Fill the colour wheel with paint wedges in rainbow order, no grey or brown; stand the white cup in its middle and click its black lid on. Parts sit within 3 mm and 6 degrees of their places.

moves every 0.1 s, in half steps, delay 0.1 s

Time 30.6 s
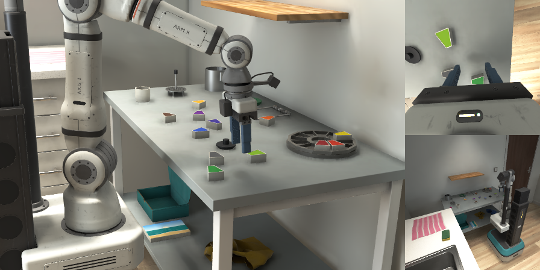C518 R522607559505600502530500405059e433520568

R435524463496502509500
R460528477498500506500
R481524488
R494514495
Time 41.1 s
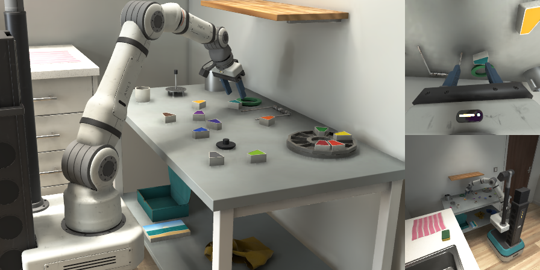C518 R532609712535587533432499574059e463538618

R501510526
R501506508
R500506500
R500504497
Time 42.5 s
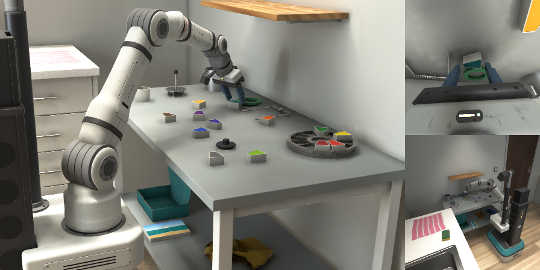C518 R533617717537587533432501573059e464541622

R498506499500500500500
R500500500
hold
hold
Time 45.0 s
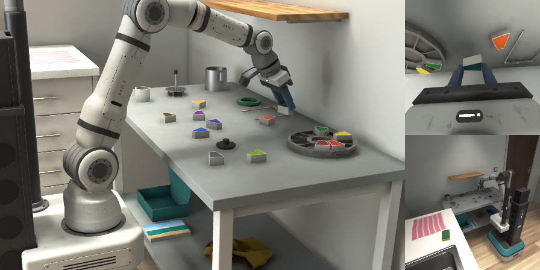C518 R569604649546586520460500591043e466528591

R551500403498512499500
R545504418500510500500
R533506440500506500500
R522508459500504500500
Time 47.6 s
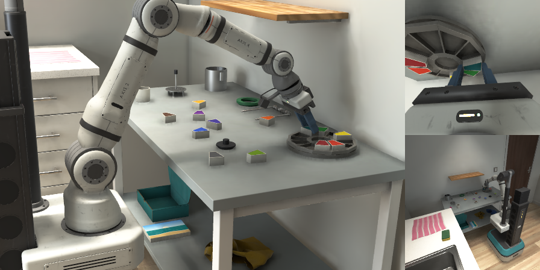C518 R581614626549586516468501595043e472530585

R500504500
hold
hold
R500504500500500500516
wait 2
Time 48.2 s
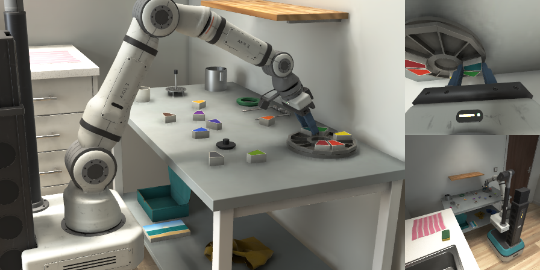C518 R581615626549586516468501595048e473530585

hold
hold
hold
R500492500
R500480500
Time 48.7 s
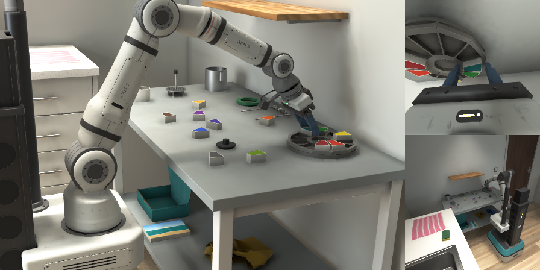C518 R581615626549586516468501595059e473530585

R490472500497498500500
R472472501492492501500
R448478503482482501500
R428486503472470501500
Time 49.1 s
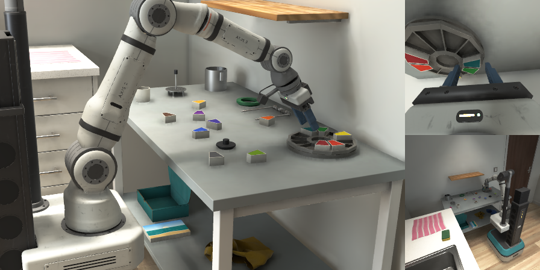C518 R579611626548586515466503594059e470529584

R411492505462460501500
R404496504456452502500
R402498503452446504500
R405500503451442508500
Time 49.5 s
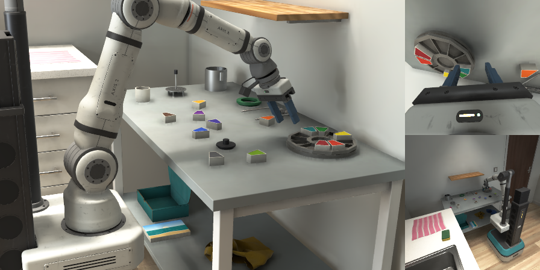C518 R560609627545589504439528574059e456524583

R409500504449440511500
R411502505449440514500
R414500505451440515500
R412500503453440519500
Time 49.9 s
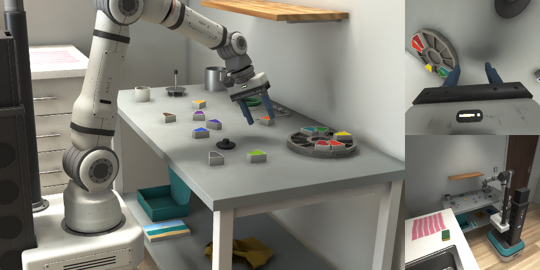C518 R544609628540591491416540536059e450522582

R412500503453440522500
R409502504456440524500
R408502505459444524500
R406502504463448525500
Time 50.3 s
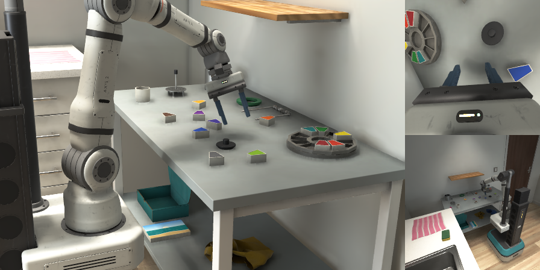C518 R525609629534591476406530484059e445521582

R414502505467456523500
R422504503474464521500
R436506502481474515500
R450508502488482513500
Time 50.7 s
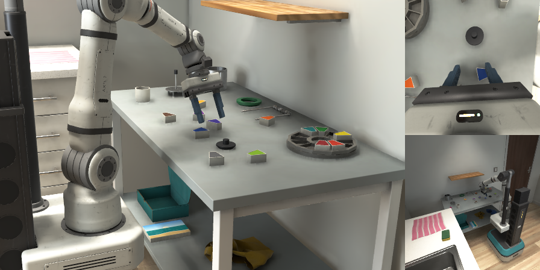C518 R506609630529589464415506447059e440521581

R469510501492490507500
R486510502498496503500
R496508499
hold
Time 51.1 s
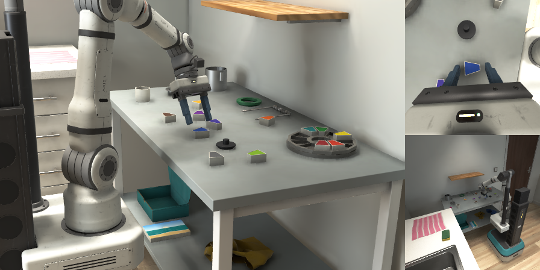C518 R501611630527588462419500442059e440521581

R500502500
hold
hold
hold
R504516501
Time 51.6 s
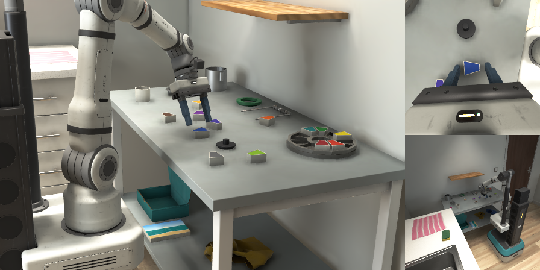C518 R500612630527588462419500442059e440521581

R507530500499502502500
R506532502
R502524501500502500478
R500512500
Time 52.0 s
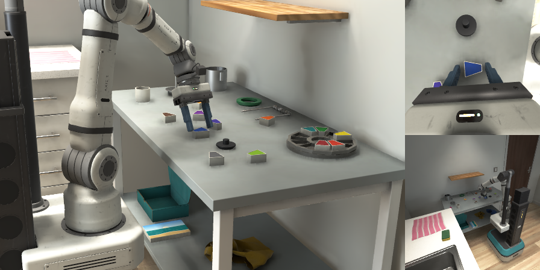C518 R501617630526588461418499443059e442521584

R500506500
hold
hold
hold
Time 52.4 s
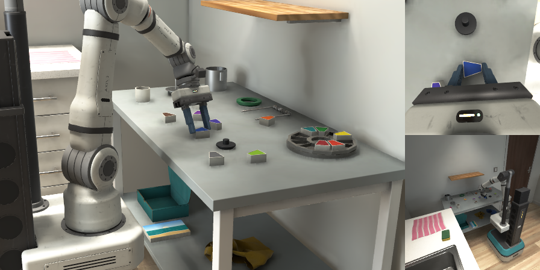C518 R501618630526588461418499443043e442522585

hold
R500500500500500500493
R500500500500500500504
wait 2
R506490499502506501500
R514482498502514501500
R528482496500532500500
R541490496498548499500
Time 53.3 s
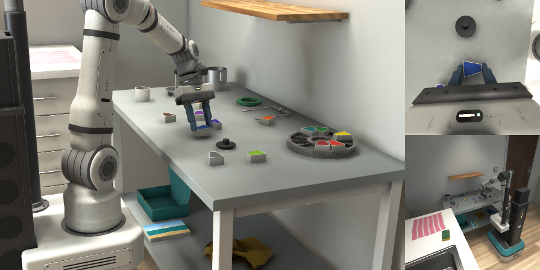C518 R504615630522589459412499452043e444522586

R551496496500564500500
R555496494500574500500
R555496494500578500500
R551496496499578502500
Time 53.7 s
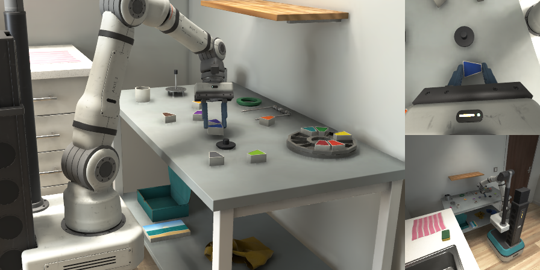C518 R513615629503589454400500493043e453525592

R546496495500580500500
R545498494500580500500
R545498494500580500500
R544498496500578500500
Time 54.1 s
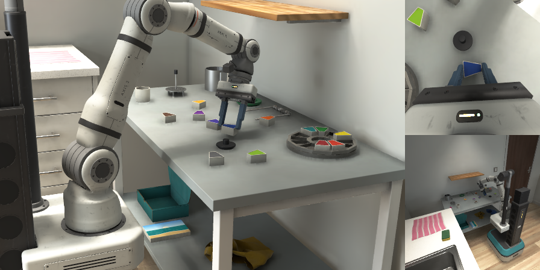C518 R524614628474589462416499555043e469532597

R541496496500578500500
R538496496500580500500
R536496495500580500500
R536496495500580500500
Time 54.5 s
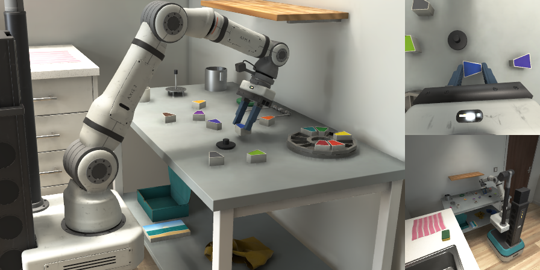C518 R531614627459589478452500588043e477535596

R536492495500580500500
R536490495500580500500
R538490493500580500500
R536490495500580500500
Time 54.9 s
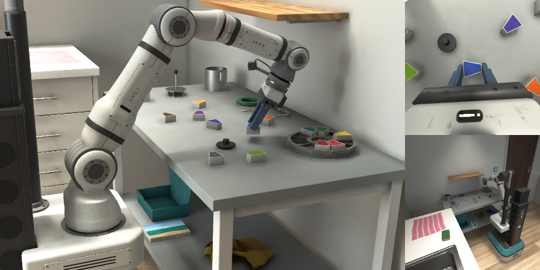C518 R539612626454589504507500600043e482536591

R536488495500580500500
R536486495500580500500
R536484495500580500500
R536484495500580500500
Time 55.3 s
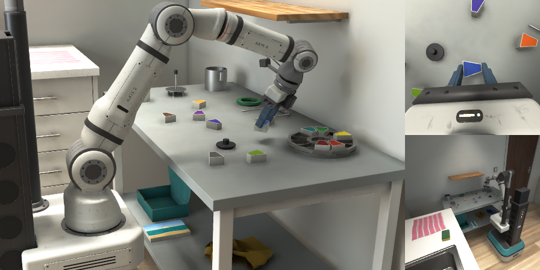C518 R546610625464589528560500580043e482534584

R539482495500580500500
R542482494500580500500
R542482494500580500500
R542484494500580500500
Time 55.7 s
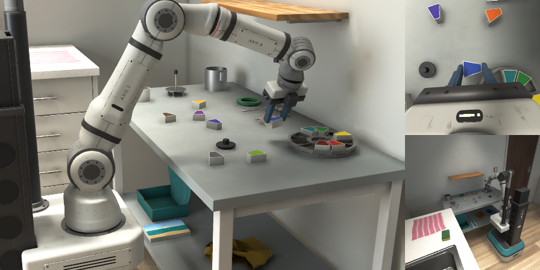C518 R555607624484589543594500534043e477531579

R545482494500580500500
R546486495500578500500
R549488495500578500500
R549490495499574502500
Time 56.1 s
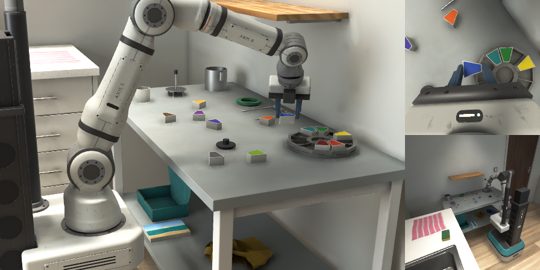C518 R565603623513589544596500472043e470528577

R546496495499564502500
R541506496500552500500
R531518496500538500500
R520526497500524500500
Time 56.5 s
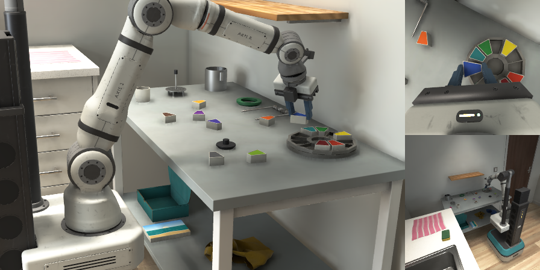C518 R573604622527589536580500440043e470528578

R508524499
R503516500
R500510500
R498510499500500500500
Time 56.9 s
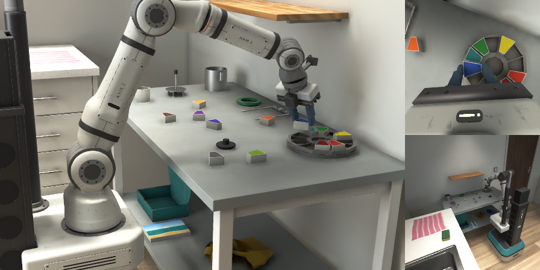C518 R575608621530589534576500435043e472528579

R498506499
R500502500
hold
R500500500
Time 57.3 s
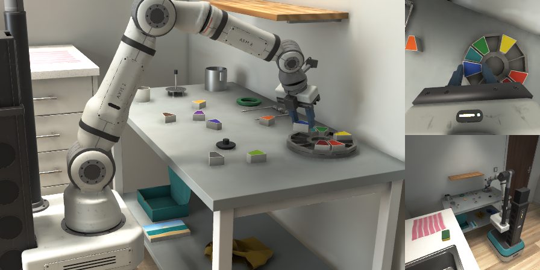C518 R575609621530589534576500435043e472529579

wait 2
R499502502
R498504503
R498506503
R499508502
R500510500
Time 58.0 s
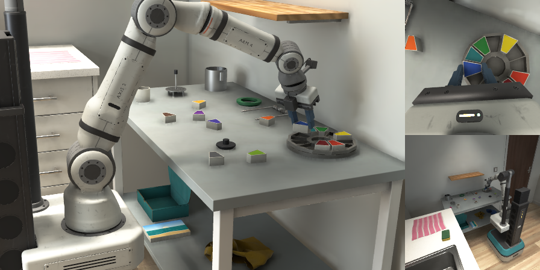C518 R575610622530589534576500435043e472529580

R500512500
R500512500
R500510500
R500510500
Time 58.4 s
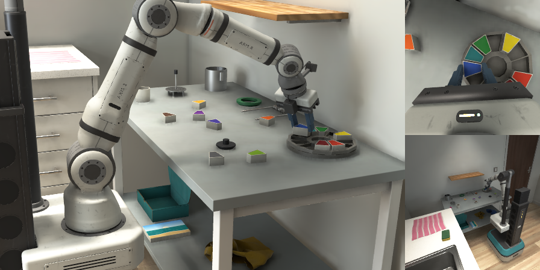C518 R575613622530589534576500435043e473529580

R498510499
R500512500
R500510500
R500506500
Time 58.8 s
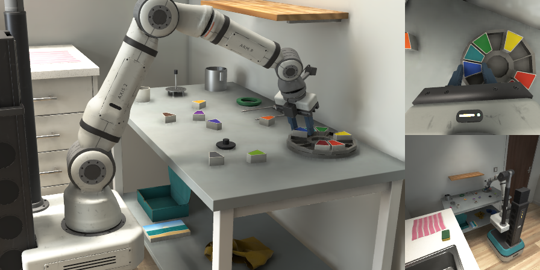C518 R575615622530589534576500435043e473529580

R500504500
hold
hold
R500502500500500500516
hold
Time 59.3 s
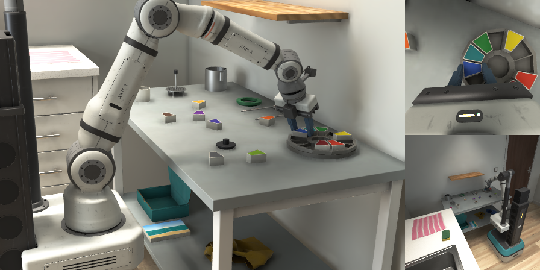C518 R574616622530589534576500435043e474529580

hold
hold
hold
hold
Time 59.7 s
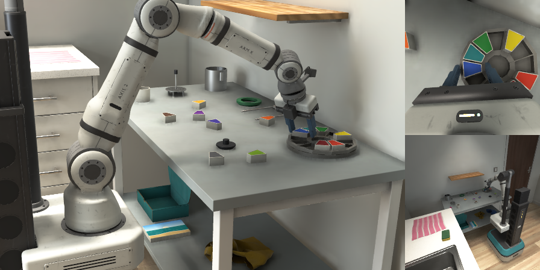C518 R574616622530589534576500435059e474529580

R500492500
R500480500
R494472508498498499500
R483470519496496499500
R466476542491490496500
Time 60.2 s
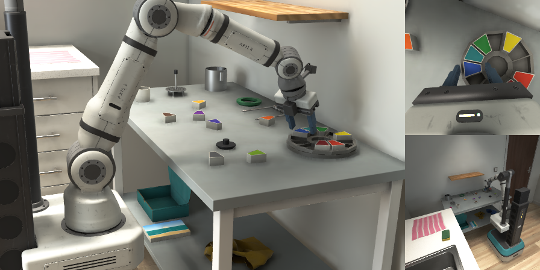C518 R574613622530589534576499435059e472529580

R450482562485484493500
R437490580477476490500
R429494589473470489500
R424498593468466489500
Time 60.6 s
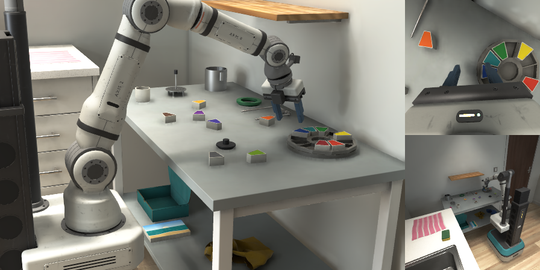C518 R565609634530591528582489444059e466527583

R425500591464464491500
R427500590463462492500
R428502588463460492500
R429500587464458495500
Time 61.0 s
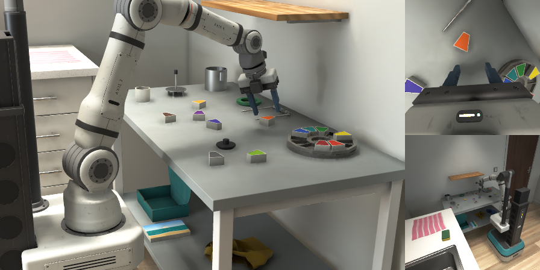C518 R550609653532594513592473471059e461527591

R430500585462458497500
R432502586461458498500
R429502587460458500500
R429502587460460503500
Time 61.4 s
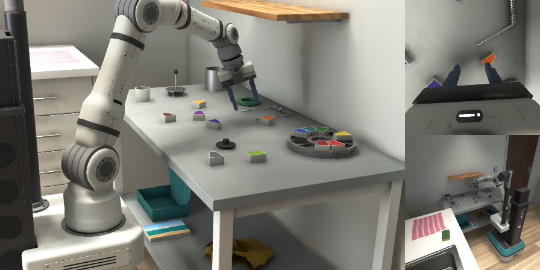C518 R536608671534594497594467508059e460530603

R429502587462460504500
R429502587462460507500
R428502588464462508500
R429502589466466509500
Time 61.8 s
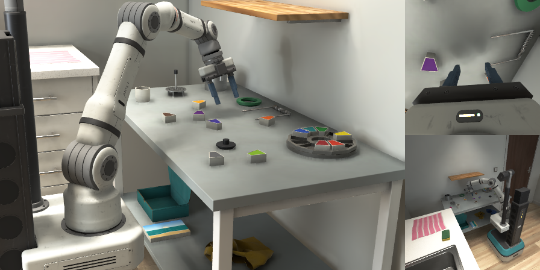C518 R520608691535591478586478546059e458541625

R430502585470470507500
R439504577474474508500
R445504566480480507500
R457506553486486505500
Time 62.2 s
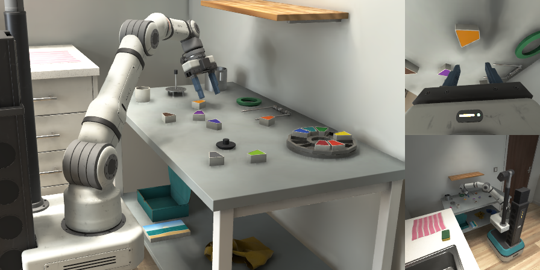C518 R508609706535588468576493564059e456552638

R468508539490490503500
R482508524
R492510511497498500500
R499508502
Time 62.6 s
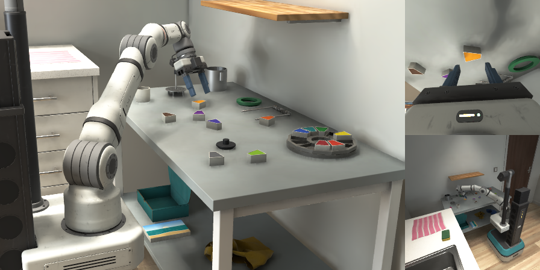C518 R501610715535586463571500570059e454563648

hold
hold
R500500500
hold
hold
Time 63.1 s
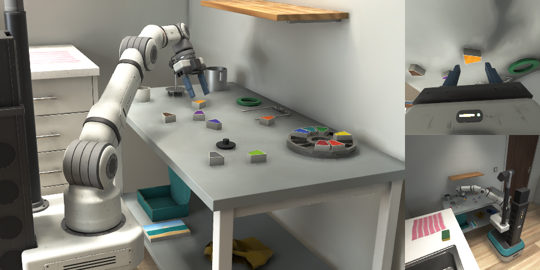C518 R501611716536586463571501570059e454564648

R502514501502504501500
R504526501502506501500
R504530501
R500522500499502502478
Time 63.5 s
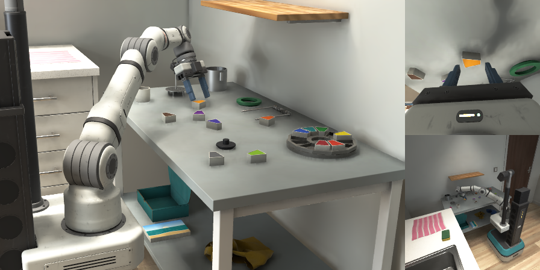C518 R502615716534586463573501568059e455565649

R497512500
R500506500
hold
R500500500
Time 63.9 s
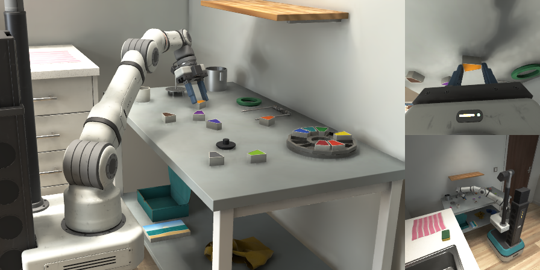C518 R502617716533586462573501568043e455565649

hold
R500500500501500498493
R500500500501500498504
hold
hold
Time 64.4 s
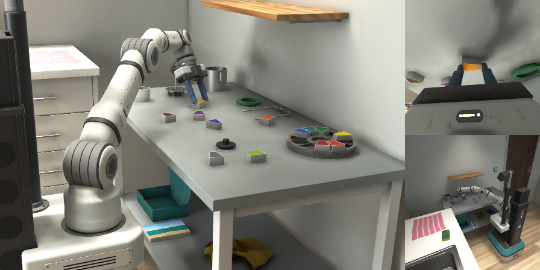C518 R502617716534586463573500568043e455565649

R501480496
R504460491500498500500
R515444467502490501500
R529446439500480500500
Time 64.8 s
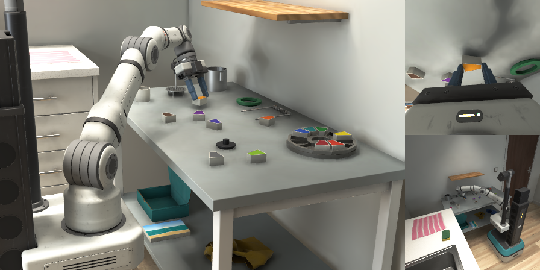C518 R502612715534586463573501569043e455564648

R543456407500470500500
R550474392500462500500
R553486384500456500500
R554492386500452500500
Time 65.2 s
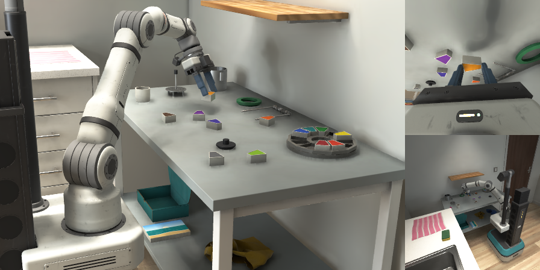C518 R512605693543586474551501586043e453539623

R556498390500448500500
R560500395500446500500
R562498399500444500500
R566498404500444500500
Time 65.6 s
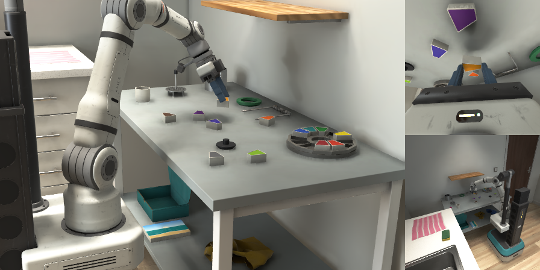C518 R523605673549587489520501598043e451528605

R569498409500444500500
R570498418501444498500
R569498427500448497500
R562498434500454497500
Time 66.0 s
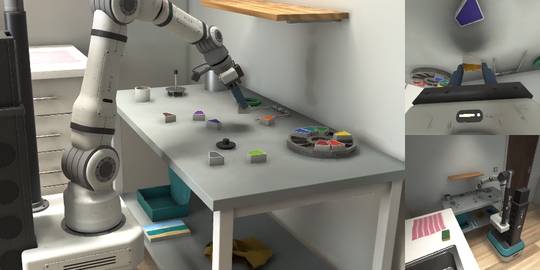C518 R538605653549587512476500597043e448522585

R559498442498458499500
R557498448498460499500
R558498451498462499500
R559500452498462499500
